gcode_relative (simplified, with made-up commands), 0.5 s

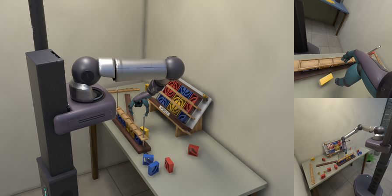R 433 185 133, -9 -9 -99, -72 69 0, 65, tips 15 7 124, 24 87 126, 6 87 126, -10 40 66, -21 40 59. Base. Camera -363 -1013 960, 51 73 -45, 83 -56 4

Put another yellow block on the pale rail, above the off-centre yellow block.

G91 G1 X15.7 Y-26.7 Z-25.5 A-2.0 B2.4 C-19.7 S65.1
